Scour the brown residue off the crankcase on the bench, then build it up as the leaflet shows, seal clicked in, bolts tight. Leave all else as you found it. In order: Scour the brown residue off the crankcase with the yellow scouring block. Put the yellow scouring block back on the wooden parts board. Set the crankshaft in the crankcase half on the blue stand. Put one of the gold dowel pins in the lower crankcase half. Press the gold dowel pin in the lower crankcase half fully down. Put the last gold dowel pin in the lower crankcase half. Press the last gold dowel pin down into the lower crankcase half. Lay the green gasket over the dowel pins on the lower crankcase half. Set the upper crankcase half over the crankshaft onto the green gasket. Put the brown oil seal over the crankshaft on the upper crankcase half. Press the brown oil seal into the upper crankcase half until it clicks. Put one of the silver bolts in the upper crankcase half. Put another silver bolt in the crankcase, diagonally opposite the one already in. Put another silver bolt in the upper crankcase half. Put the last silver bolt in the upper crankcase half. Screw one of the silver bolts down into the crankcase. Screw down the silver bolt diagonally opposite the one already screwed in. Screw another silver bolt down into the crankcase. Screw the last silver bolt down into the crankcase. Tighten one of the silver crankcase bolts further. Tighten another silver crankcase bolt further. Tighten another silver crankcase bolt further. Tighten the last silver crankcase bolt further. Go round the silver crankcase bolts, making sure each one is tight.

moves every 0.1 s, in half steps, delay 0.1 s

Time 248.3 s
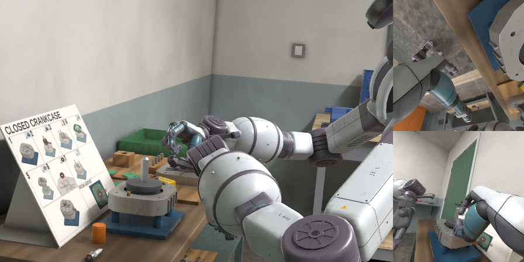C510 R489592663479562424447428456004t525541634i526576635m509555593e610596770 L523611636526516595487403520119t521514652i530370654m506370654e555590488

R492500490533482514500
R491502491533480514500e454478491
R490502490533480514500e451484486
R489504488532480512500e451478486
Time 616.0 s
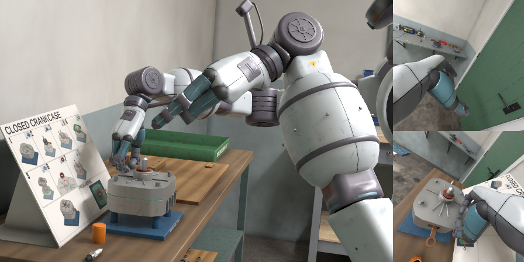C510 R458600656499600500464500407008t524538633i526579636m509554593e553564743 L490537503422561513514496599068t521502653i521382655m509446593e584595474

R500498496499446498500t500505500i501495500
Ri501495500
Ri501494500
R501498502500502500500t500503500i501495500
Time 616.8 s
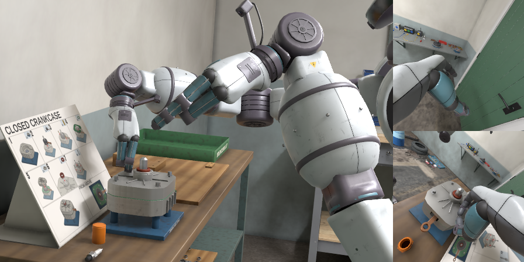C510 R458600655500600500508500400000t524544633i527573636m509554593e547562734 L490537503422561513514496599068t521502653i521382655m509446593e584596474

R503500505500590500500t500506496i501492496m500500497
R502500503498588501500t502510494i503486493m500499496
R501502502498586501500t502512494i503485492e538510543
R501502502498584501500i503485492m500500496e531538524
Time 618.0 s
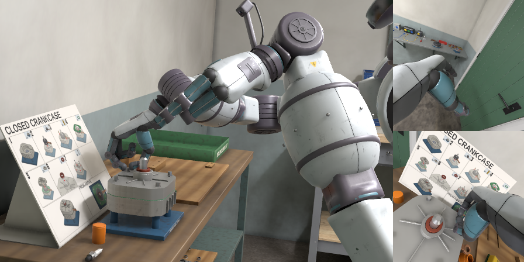C510 R459600656500600499402500522000t526546632i527571636m509554581e554570741 L490537503422561513513496599068t521502653i521382655m509446593e584595474

hold
Rm500501498
hold
R500500500500500500500
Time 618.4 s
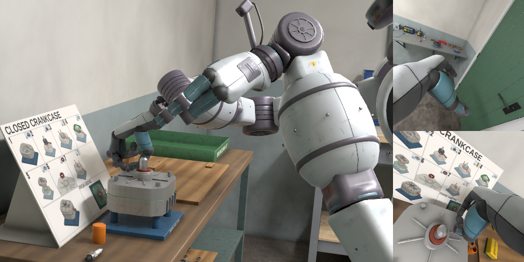C510 R459599656499600500408499539000t525546632i527570636m509555580e551570737 L490537503422561513514496599068t521502653i521382655m509446593e584595474

hold
hold
hold
R498502501t500509496i502489494
R497502502501500497500t500503499i501496498
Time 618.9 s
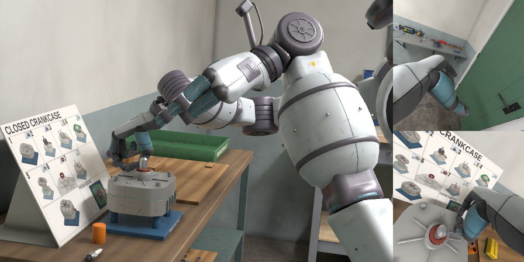C510 R459599656499600499408499539000t525546632i527571636m509555578e551570738 L490537503422561513514496599068t521502653i521382655m509446593e584596474

Rt500499500i500501500
R498502501502502499500
Rt500499500
R498504501500496500500t500499500i500502500
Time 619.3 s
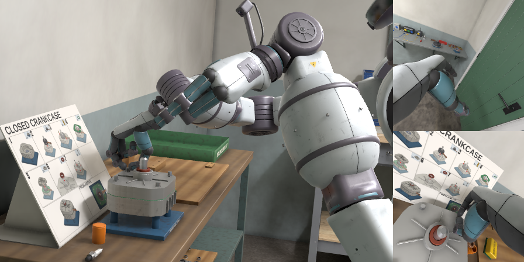C510 R459599656499600500408499540000t525545632i527571636m509555578e551569737 L490537503422561513514496599068t521502653i521382655m509446593e584596474

R498502501500462500500t500497500i499504500
R498502501500426500500t500492501i499507500m500499504
R497500502500404500500t499492501m500499507e541488562
R498500501497400499500t499495501m500500507
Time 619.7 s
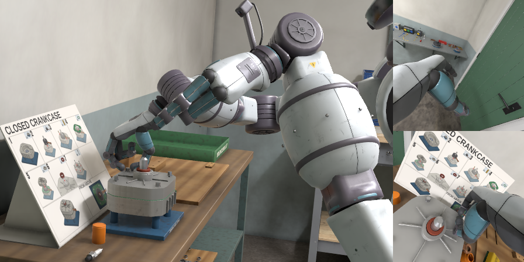C510 R459600656500600501400500508006t525540632i526577636m509555580e554569742 L490537503422561513514496599068t521502653i521382655m509446593e584596474

R497498499497404499500t499500500m500500508e526476543
R496498497496408500500t500501500m500500507
R496496497497412502500m500500506e503484510
R497500499496414500500
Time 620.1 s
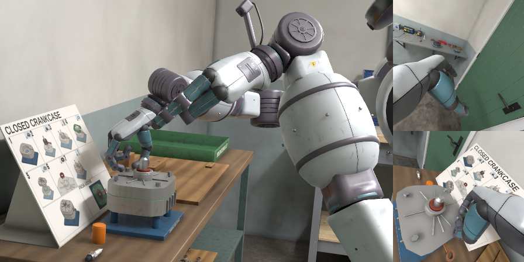C510 R458600656500600501416501445009t524537633i526579636m509554590e558565750 L490537503422561513514496599068t521502653i521382655m509446593e583596474

R497498499497414499500m500500502
R498500497497414499500
R499500494500412500500
R500500496500408500500
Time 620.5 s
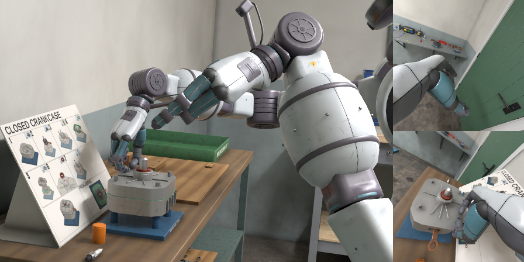C510 R458600656499600500462500408009t524537633i526579636m509554593e555565746 L490537503422561513514496599068t521502653i521382655m509446593e583596474

R500498496499408498500t500501500i501498499e445484425
R500498496499438498500t500505500i501494499
Ri501495500
Ri500495500
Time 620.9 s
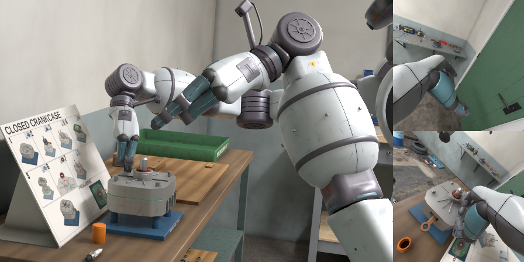C510 R458600655499600499510500401006t524539633i527577635m509554593e547564734 L490537503422561513513496599068t521502653i521382655m509446593e583595474

Rt500503500i500495500
R500500500500502500500i501495500
R497502499500510500500t500503500i500501500
R499502503500540500500t500504500i500501499
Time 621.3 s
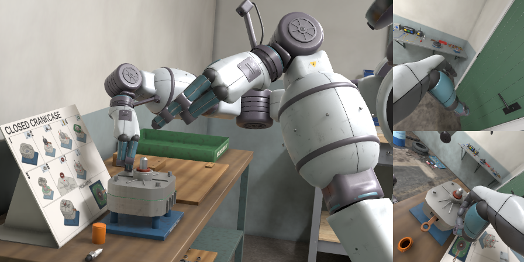C510 R458600655499600500511500401000t524543633i527571636m509554593e546564733 L490537503422561513514496599068t521502653i521382655m509446593e584595474

R500502504500574500500t500501499i500497499
R501500506500590500500t501507496i502490496m500500497e551502570
R502500503498590501500t502511494i503485493m500499496
R502500503498586501500t502513493i503484491
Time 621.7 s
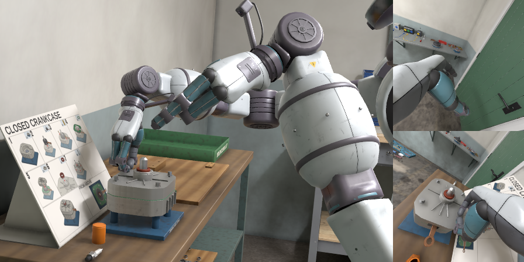C510 R458600656500600501463501407000t524546632i527571636m509554591e553565742 L490537503421561513514496599068t521502653i521382655m509446593e584596474

R502502503498586501500t502512494m500500496e531510535
R504502503498586501500m500500496
R504502503498586501500i503484491m500500496
R504502503501586502500t501512495m500500496
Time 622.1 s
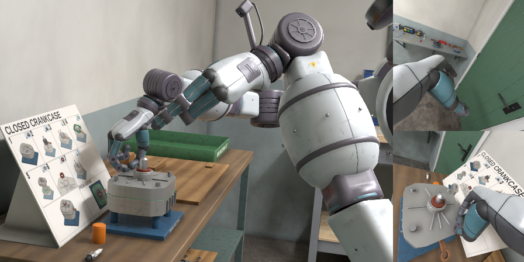C510 R458600656500600500421501439000t525546632i527571636m509554587e558565750 L490537503422561513514496599068t521502653i521382655m509446593e583596474

R503502501501590502500
R503502501500596500500m500500496
R503504501500606500500e459506443
R503504501502594499500i503484490m500501497
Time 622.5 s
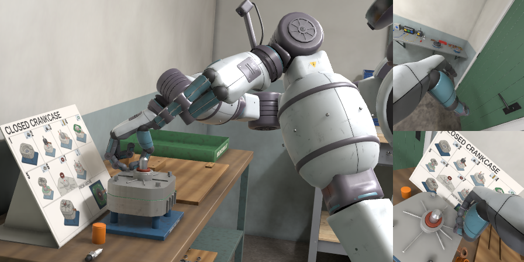C510 R459600656500600499400500506000t525546632i527570636m509554582e556567746 L490537503422561513514496599068t521502653i521382655m509446593e583596474

R501502502503554501500
R500504500503518501500
Rm500501499
hold
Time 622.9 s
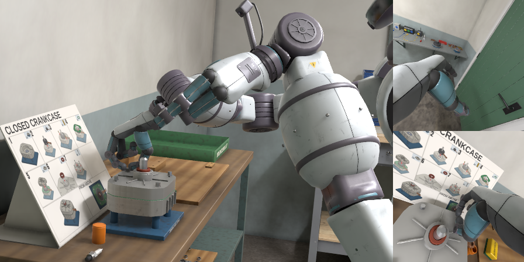C510 R459599656499600500408499539000t525545633i533568636m509555580e551567738 L490537503422561513514496599068t521502653i521382655m509446593e584595474

R500500500500500500500
hold
hold
hold
R500504500t502512494
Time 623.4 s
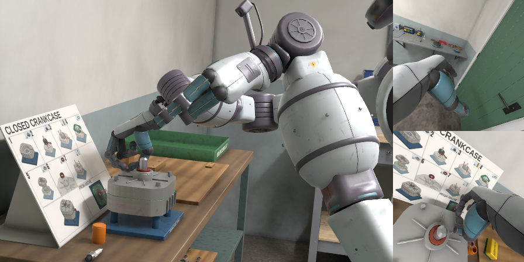C510 R459599656499600500408499539000t525545633i533568636m509556579e551567738 L490537503422561513514496599068t521502653i521382655m509446593e584596474

R500504500501502497500t501506497i498494496
Rt500499500i500500501
R498504501502504499500i500501500
R500504500500502500500t500499500i501501500
Rt500499500i501502500
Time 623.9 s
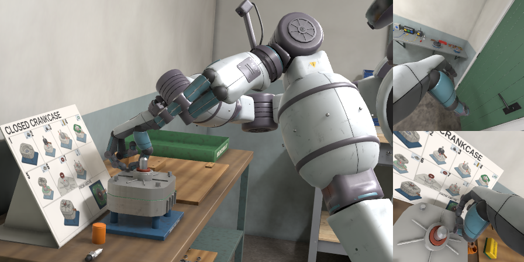C510 R459599656500600500408500540000t525545633i533568636m509556579e550567738 L490537503422561513514496599068t521502653i521382655m509446593e584596474

Rt500498500i500504500m500499502
Rt500493500i498508500m500499506
Rt499490500i496510500m500498509
Rt500493501i496507500m500499509
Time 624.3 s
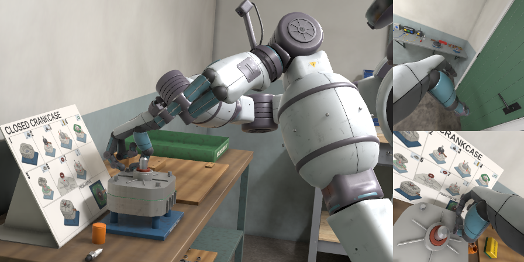C510 R459600656500600500409500541002t525542633i533573636m509555581e550568737 L490537503422561513514496599068t521502653i521382655m509446593e584596474

Rt500499501i496503500m500500507
R500492500t500502500m500501505
R500472500i498499500
R499448498
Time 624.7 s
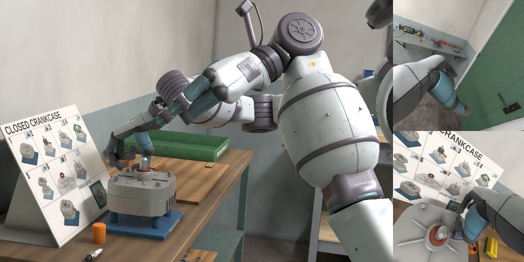C510 R459599656500600500409500541010t524536634i528580636m509554591e550567737 L490537503422561513514496599068t521502653i521382655m509446593e584596474

R498428492i499500500e483460491
R496426480500494500500e479456487
R491444464502482499500
R489472447502470499500
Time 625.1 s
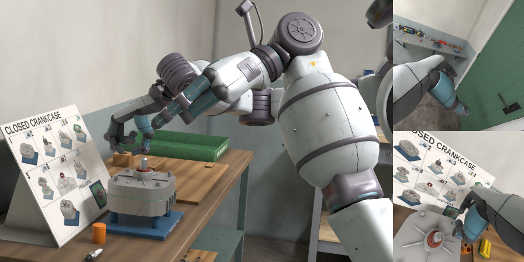C510 R458587655499600500408499540009t524537633i527579636m509555592e547561736 L490537503421561513514496599068t521502653i521382655m509446593e584595474

R485488435500464500500
R483498429498462501500
R485502433498462501500e484496472
R486504442500466500500
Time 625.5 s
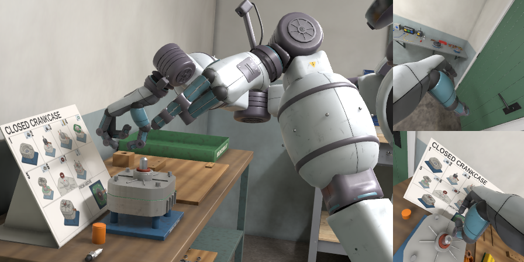C510 R456583642500600500402500517009t524537633i526580636m509555592e544559731 L490537503422561513514496599068t521502653i521382655m509446593e584595474

R489508456498472501500
R494522469498480501500
R497534479
R497540486
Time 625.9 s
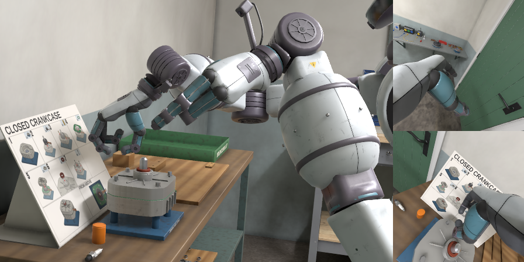C510 R453585633500600501400500497009t524537633i526580636m509555592e542559727 L490537503422561513514496599068t521502653i521382655m509446593e584595474

R498540492
R498532497
R500516500500500500500
hold
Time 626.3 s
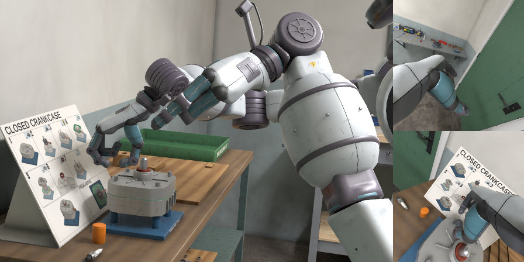C510 R453592630500600500400500496009t524537633i526580636m509555592e542564725 L490537503422561513514496599068t521502653i521382655m509446593e584595474

hold
hold
R500502500
R500506500
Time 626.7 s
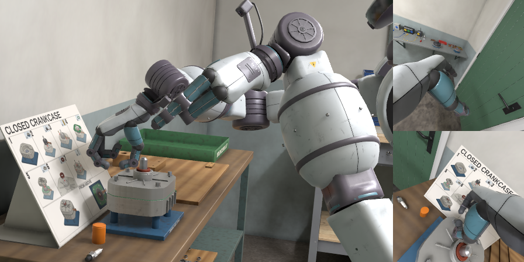C510 R453593631500600500400500496009t524537633i526580636m509555592e542564725 L490537503422561513514496599068t521502653i521382655m509446593e584595474

R501508502
R501510502
R503512501
R503514501e502502503
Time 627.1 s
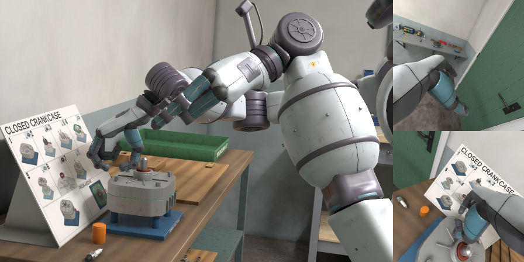C510 R453595631500600500400500496009t524537633i526580636m509555592e543565726 L490537503422561513514496599068t521502653i521382655m509446593e584596474

R500512500e502500503
R500510500
R502512499
R502514499
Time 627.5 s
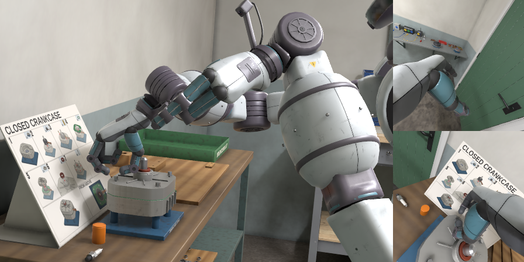C510 R453597631500600500400500496009t524537633i526580636m509555592e543565726 L490537503422561513514496599068t521502653i521382655m509446593e584595474

R500514500
R500512500
R500512500
R500512500
